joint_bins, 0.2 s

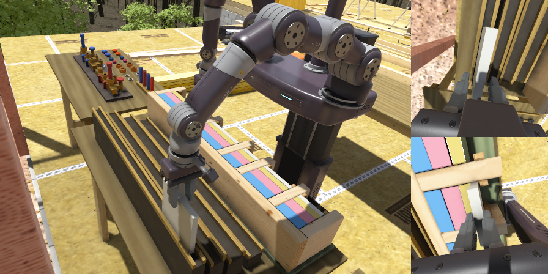R joints 72 11 81 89 -23 0 -139, 130 -399 224, 0 0 -100, -100 1 0, 16. L joints -3 64 4 71 0 42 -87, 567 157 297, -1 0 -100, -100 0 1, 36. Torso joints 959. Base. Camera 859 613 841, -50 -67 -55, -83 55 10

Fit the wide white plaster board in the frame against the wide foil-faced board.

127 138 150 95 127 128 129 23 128 128 129 129 129 126 127 27 128 128 128 128
